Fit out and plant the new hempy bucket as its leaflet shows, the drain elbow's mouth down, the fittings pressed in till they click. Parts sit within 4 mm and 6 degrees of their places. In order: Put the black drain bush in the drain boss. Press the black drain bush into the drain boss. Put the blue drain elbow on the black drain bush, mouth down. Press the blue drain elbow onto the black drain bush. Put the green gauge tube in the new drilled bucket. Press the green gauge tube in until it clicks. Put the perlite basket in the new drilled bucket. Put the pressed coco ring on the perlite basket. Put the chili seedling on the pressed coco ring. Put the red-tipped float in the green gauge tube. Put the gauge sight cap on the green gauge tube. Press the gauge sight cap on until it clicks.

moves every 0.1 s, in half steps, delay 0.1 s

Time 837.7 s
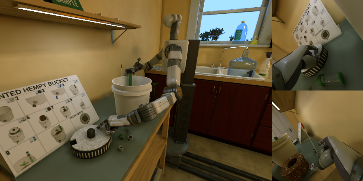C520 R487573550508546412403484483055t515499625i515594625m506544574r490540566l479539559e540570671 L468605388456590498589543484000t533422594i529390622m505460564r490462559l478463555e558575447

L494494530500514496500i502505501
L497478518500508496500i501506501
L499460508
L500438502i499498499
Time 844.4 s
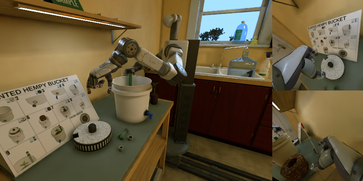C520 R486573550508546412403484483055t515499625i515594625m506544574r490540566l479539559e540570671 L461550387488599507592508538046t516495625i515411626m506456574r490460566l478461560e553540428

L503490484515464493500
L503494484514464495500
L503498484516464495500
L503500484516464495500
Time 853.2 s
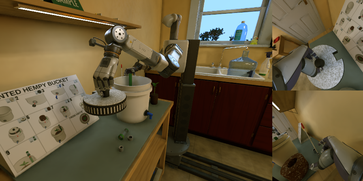C520 R486573550508546412403484483055t515499625i515594625m506544574r490540566l479539559e541570671 L468548381501597522535479591019t515477624i515431625m507455563r490458556l478459551e542530429

hold
hold
L502498500
R500496500 L502494500
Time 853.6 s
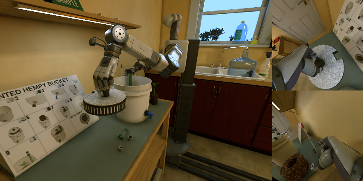C520 R486573550508546412403484483055t515499625i515594625m506544574r490540566l479539559e541570671 L468548381501597522536479591019t515477624i515431625m507455563r490458556l478459551e542530429

R500488500e500488500 L500486500e502486498
R500474500e500474500 L500474500e502472498
R502462500e500462500 L500460500e502460498
R502452502e498456500 L502450500e498456500
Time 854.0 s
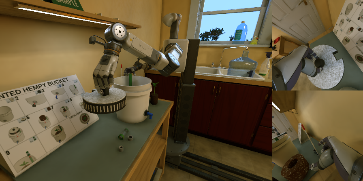C520 R486571549508546412403484483055t515499625i515594625m506544574r490540566l479539559e540568671 L468545381501597522535479591019t515477624i515431625m507455563r490458556l478459551e542527429

R500444502e496452502 L502442500e494454502
R498448502e498454500 L500448502e496456502
R500456500e500456500 L498454502e500456500
R500460500e500458500 L500456500e500456500
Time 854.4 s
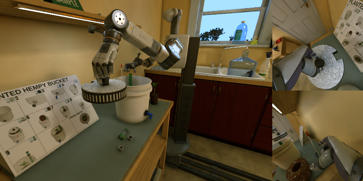C520 R486559550508546412403484483055t515499625i515594625m506544574r490540566l479539559e540556671 L468533381501597522535479591019t515477624i515431625m507455563r490458556l478459551e542516429

R500460500e500458500 L502458498e500458500
R500458500e500458500 L502458500e500460500
R500458500e500458500 L500456500e500458500
R500460500e502460500 L500458500e502458500
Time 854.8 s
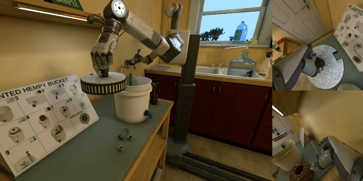C520 R486550549508546412403484483055t515499625i515594625m506544574r490540566l479539559e540547671 L468525381501597522535479591019t515477624i515431625m507455563r490458556l478459551e542507429

R500458502e502458500 L500456500e502456500
R502456500e502456500 L500456500e500456500
R502456500e500454500 L500454500e500456500
R500458500e500456500 L500456502e500456500
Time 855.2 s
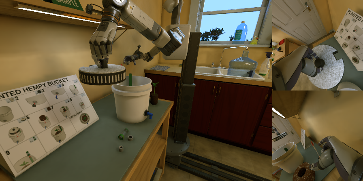C520 R486542549508546412403484483055t515499625i515594625m506544574r490540566l479539559e540538671 L468516380501597522535479591019t515477624i515431625m507455563r490458556l478459551e542498429

R500460502e502458500 L500458502e502458498
R500468502e504462500 L500466500e506462498
R500480500e504474500 L502480500e506474498
L502492500
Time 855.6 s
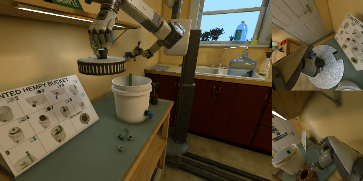C520 R486534550508546412403484483055t515499625i515594625m506544574r490540566l479539559e541531671 L468508381501597522535479591019t515477624i515431625m507455563r490458556l478459551e542490429

hold
R500500500
hold
hold
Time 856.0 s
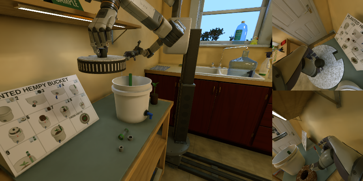C520 R486534549508546412403484483055t515499625i515594625m506544574r490540566l479539559e541531670 L468508380501597522535479591019t515477624i515431625m507455563r490458556l478459551e543490429

hold
B494502500
B482507500
B468512500
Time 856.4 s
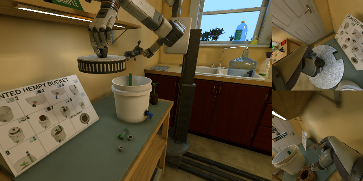C520 R488534549508546412403484483055t515499625i515594625m506544574r490540566l479539559e543531669 L470508380502597522535479591019t515477624i515431625m507455563r490458556l478459551e545490427

B456517500
B448520500
B443521500
B443522500
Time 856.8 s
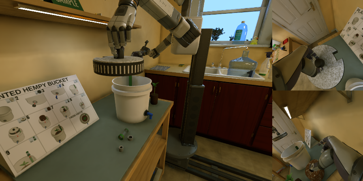C520 R506534539508546412403484483055t515499625i515594625m506544574r490540566l479539559e557531662 L488508370501597522535478591019t515477624i515431625m507455563r490458556l478459551e559490420

B448520500
B454517500
B464514500
B477509500
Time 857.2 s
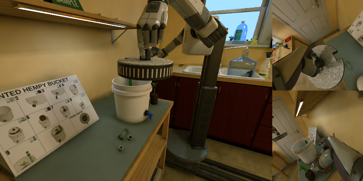C520 R527534528508546412403484483055t515499625i515594625m506544574r490540566l479539559e579531650 L509508359501597523535478591019t515477624i515431625m507455563r490458556l478459551e581490409

hold
hold
hold
hold
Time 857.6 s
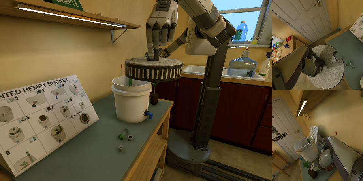C520 R530534527508546412403484483055t515499625i515594625m506544574r490540566l479539559e585531647 L512508358501597522535479591019t515477624i515431625m507455563r490458556l478459551e586490406

hold
hold
hold
hold
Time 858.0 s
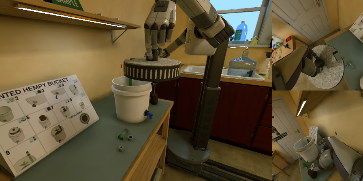C520 R531534526508546412403484483055t515499625i515594625m506544574r490540566l479539559e584531647 L513508357501597523535479591019t515477624i515431625m507455563r490458556l478459551e587490406

hold
hold
hold
L505502506500504502500
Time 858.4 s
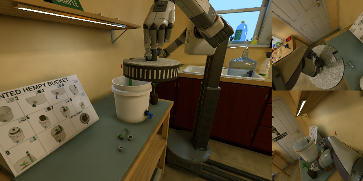C520 R530534526508546412403484483055t515499625i515594625m506544574r490540566l479539559e585531647 L512508358501597522535479591019t515477624i515431625m507455563r490458556l478459551e586490406

L505508518498508502500
L503514534498514502500e531522494
L504516548498518502500e528536498
L507518561498524502500e530548502
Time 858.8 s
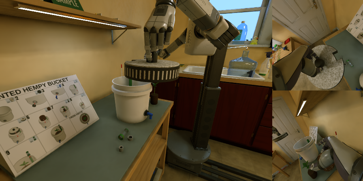C520 R530534526508546412403484483055t515499625i515594625m506544574r490540566l479539559e585531647 L513510362502598521542480588019t515477624i515431625m507455563r490458556l478459551e591492405

L510516575496532504500e534550503
L511510585496538504500
L511498589498540504500
L507488591500540502500
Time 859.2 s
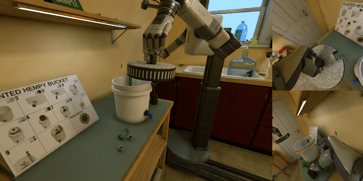C520 R530534526508546412403484483055t515499625i515594625m506544574r490540566l479539559e585531647 L515513380504598517564484575019t515477624i515431625m507455563r490458556l478459551e598505406

L501478590502540500500
L497472590502542500500
L493466592504542500500e497480494
L486468595504540498500e495464490
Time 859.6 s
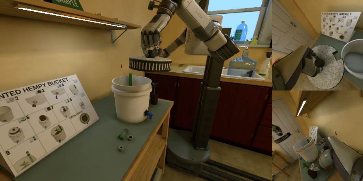C520 R530534526508546412403484483055t515499625i515594625m506544574r490540566l479539559e585531647 L515509396508598516581485556019t515477624i515431625m507455563r490458556l478459551e598507407

L478474599504540496500e487454489
L468488602504536496500e481458492
L458508601504532496500
L452528596502526496500
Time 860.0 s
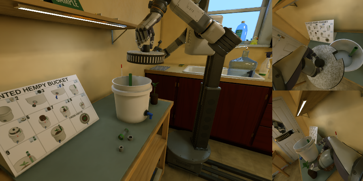C520 R531534526508546412403484483055t515499625i515594625m506544574r490540566l479539559e585531647 L509506419515598514594481530019t515477624i515431625m507455563r490458556l478459551e594498405

L449548586500520496500
L450562576500514496500
L452570566498508496500
L462564553498504498500
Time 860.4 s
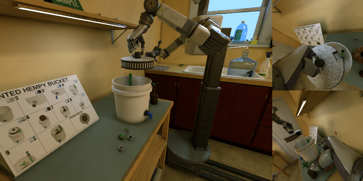C520 R530534526508546412403484483055t515499625i515594625m506544574r490540566l479539559e585531647 L500518435520597512596478519019t515477624i515431625m507455563r490458556l478459551e584503410

L471554540498504498500
L480540526
L489524515498500500500
L495510508
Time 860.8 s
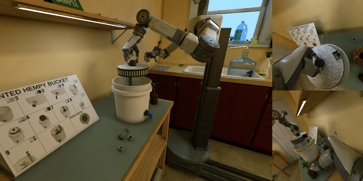C520 R530534526508546412403484483055t515499625i515594625m506544574r490540566l479539559e585531647 L495527441522597510596477518019t515477624i515431625m507455563r490458556l478459551e579508414

L498502502
L500500500
hold
hold
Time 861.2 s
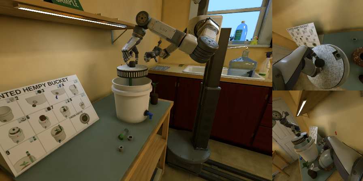C520 R530534526508546412403484483055t515499625i515594625m506544574r490540566l479539559e585531647 L495528442521597510596477518019t515477624i515431626m507455563r490458556l478459551e579508414

L500500500
L498502500500498502500
L498506498500496502500
L498506498500496502500
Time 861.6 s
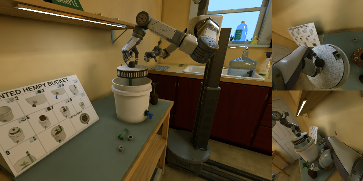C520 R530534526508546412403484483055t515499625i515594625m506544574r490540566l479539559e585531647 L494529442520597510596478520019t515477624i515431625m507455563r490458556l478459551e579509414

L498512498500498502500
L500518500
L500532500
L500542500
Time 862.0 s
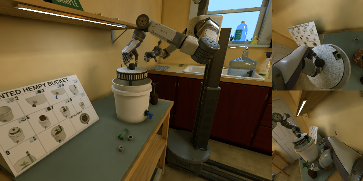C520 R530534526508546412403484483055t515499625i515594625m506544574r490540566l479539559e585531647 L494532441520598510596479520019t515477624i515431625m507455563r490458556l478459551e580510414

L500558500t502477493i503521494r500499500
L500568500
L500580500
L500592502i503523493
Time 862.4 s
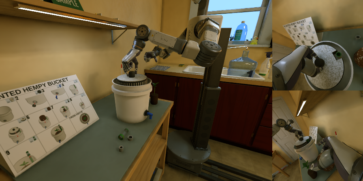C520 R530534526508546412403484483055t515499625i515594625m506544574r490540566l479539559e585531647 L494547441520597510596479520018t515476624i515430626m507455563r490457556l478459551e584514414

L500598502
L502604500
L502604500
L500600500
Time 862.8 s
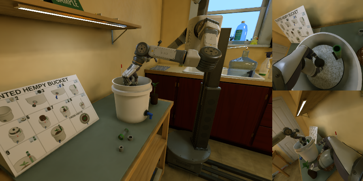C520 R530534526508546412403484483055t515499625i515594625m506544574r490540566l479539559e585531647 L494568441520597511595478520018t515476624i514430626m507455563r490457556l478459551e588521417

L500590500
L500580500
L500562500
L502550502
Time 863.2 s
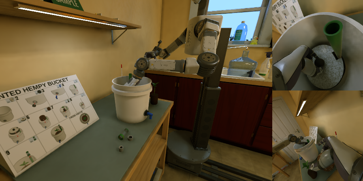C520 R530534526508546412403484483055t515499625i515594625m506544574r490540566l479539559e585531647 L494583441520597511595478520018t515476624i514430626m507455563r490457556l478459551e589526420

L500536500
L500530500
L500522500
L500518500
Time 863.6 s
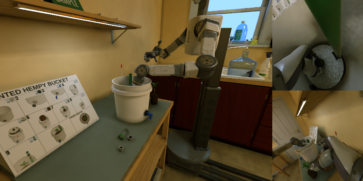C520 R530534526508546412403484483055t515499625i515594625m506544574r490540566l479539559e585531647 L494592441520597511596479520018t515476624i514430626m507455563r490457556l478459551e589530423

L500512500
L500506500
hold
hold
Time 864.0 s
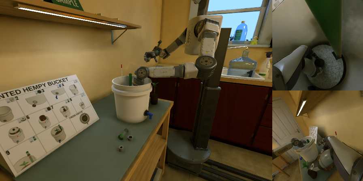C520 R530534526508546412403484483055t515499625i515594625m506544574r490540566l479539559e585531647 L494594441519598510596479520018t515476624i514430626m507455563r490457556l478459551e589531423

L502502500t501484496i503518495
Lt500495499i501506499
Lt500501500i500499500
Lt500502500i500496500
Lt500504500i500495500
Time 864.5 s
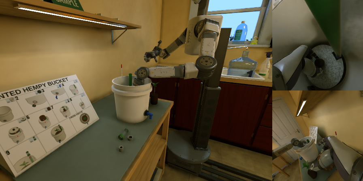C520 R530534526508546412403484483055t515499625i515594625m506544574r490540566l479539559e585531647 L494594441519598510596479520022t515479624i514428626m507455563r490457556l478459551e589531423

Lt500509500i500490499m500501505r500502503l500500503
Li500493499m500502507l500501503
Lt500504500i500497500m500501509r500502507l501502506
Li501500500m500500506r500500504l500501504
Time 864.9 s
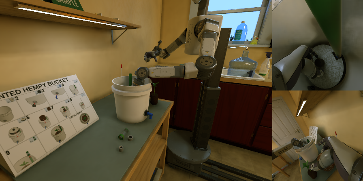C520 R530534526508546412403484483055t515499625i515594625m506544574r490540566l479539559e585531647 L494594441519598510596479520033t515486624i514420625m507457568r490459559l478459553e589531423

Li501501500m500499504r500501503l500500503
Lt500499500r500500502l500500502
hold
Lm500500501r500500502
L500494502r500500502l501500501
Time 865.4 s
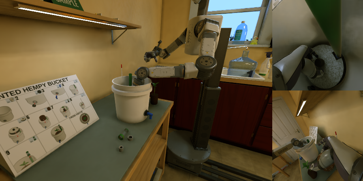C520 R530534526508546412403484483055t515499625i515594625m506544574r490540566l479539559e585531647 L494594441519598510596479520032t515486624i515421625m507456574r490459564l478461558e589531423

L500486502
L498470500
L500452500l500500501
L500428498
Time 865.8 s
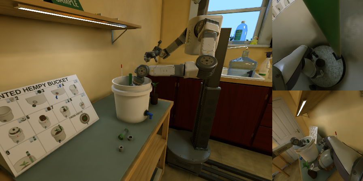C520 R530534526508546412403484483055t515499625i515594625m506544574r490540566l479539559e585531647 L494590442519598510596479520032t515485624i515421625m507456574r490459565l479460559e589530423

L500410498
L500394500
L500388502
L500384500
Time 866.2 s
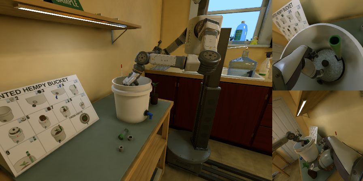C520 R530534526508546412403484483055t515499625i515594625m506544574r490540566l479539559e585531647 L494568441519598510596479521032t515485624i515421625m507456574r490459566l479461560e588522417

L498384500
L500396500
L500412500
L500438500
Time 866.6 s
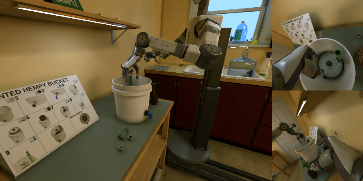C520 R530534526508546412403484483055t515499625i515594625m506544574r490540566l479539559e585531647 L494546441519598510596479521032t515485624i515421625m507456574r490459566l479461560e584515415

L500462500
L500486500
hold
hold
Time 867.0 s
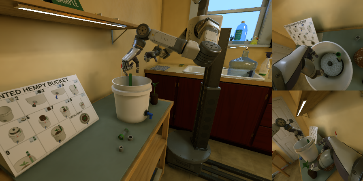C520 R530534526508546412403484483055t515499625i515594625m506544574r490540566l479539559e585531647 L494541441519598510596479520032t515485624i515421625m507456574r490459566l479461560e583513414

hold
hold
R502498506 L499500510498500502500t500511500i500489500
R501494514 L498498524496500504500
R504488528 L496496552494500505500
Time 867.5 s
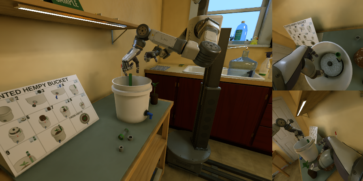C520 R531533528508546412403484483055t515499625i515594625m506544574r490540566l479539559e585530649 L494541443518598509596480521043t515493624i515413625m507456574r490459566l479461560e583514415

R505484541500498502500 L494498578491500507500
R506482549 L492502604487500507500
R504484545500498504500 L491510616487500507500
R503490532 L490520620487500509500
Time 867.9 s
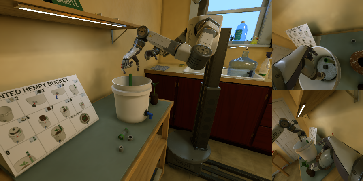C520 R532530536508546412403482482055t515499625i515594625m506544574r490540566l479539559e588523657 L492542462513599502597487522048t515497624i515410625m507456574r490459566l479461560e574520423

R503494516 L493534614489500507500
L494550604489500507500
R502498500 L494566596490500505500
R500500500 L497582586488500505500
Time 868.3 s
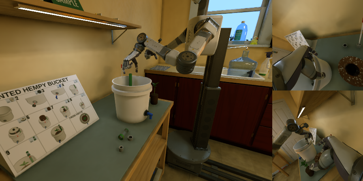C520 R532529538508546412403482482055t515499625i515594625m506544574r490540566l479539559e589522659 L491551484508599494597493523048t515497624i515410625m507456574r490459566l479461560e567528436

L498592576488500505500
L497598558488498503500e496534548
L498598546488498503500
L498584530490498503500
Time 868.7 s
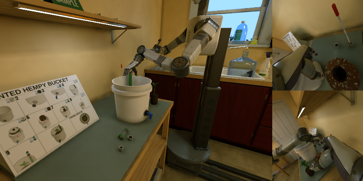C520 R532529539508546412403482482055t515499625i515594625m506544574r490540566l479539559e589521659 L490570496506599485597498524048t515497624i515410625m507456574r490459566l479461560e565536447

L500570520494500503500
L501544510496500502500
L502524506
L500508502
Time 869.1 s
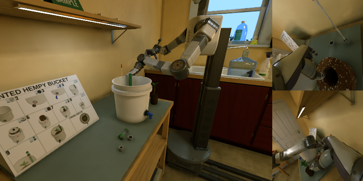C520 R532529538508546412403482482055t515499625i515594625m506544574r490540566l479539559e589521659 L490581499505598481597500525048t515497624i515410625m507456574r490459566l479461560e566539451

hold
hold
hold
L500506500t500494500i500506500
L500512500
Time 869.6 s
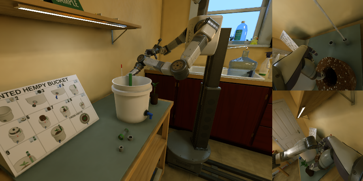C520 R532529538508546412403482482055t515499625i515594625m506544574r490540566l479539559e589521659 L490581499505598481597500525048t515497624i515410625m507456574r490459566l479461560e567539451

L500524500498500500500t500494500i500506500
L500532500t500495500i500506500
L500536500t500496500i500506500
L500532500t500496500i500505500
